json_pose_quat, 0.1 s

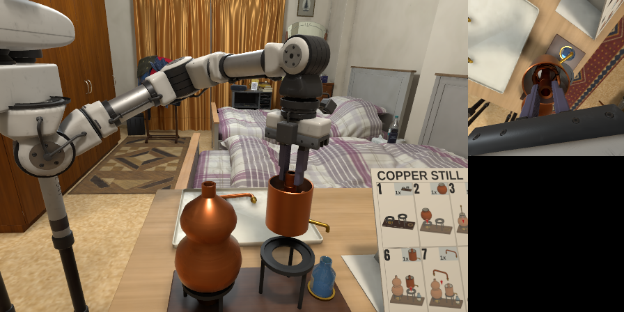R 774 -60 258, 0 0 -100, 76 -65 0, 23. Base. Camera 667 -556 477, -1 94 -34, 100 3 3
{"arm": {"position": [0.774, -0.060, 0.258], "rotation": [0.000, -0.908, -0.420, -0.001], "gripper": 0.023}, "base": [0.000, 0.000, 0.000]}

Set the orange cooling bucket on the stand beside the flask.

{"arm": {"position": [0.771, -0.085, 0.263], "rotation": [0.001, -0.872, -0.490, -0.001], "gripper": 0.000}}
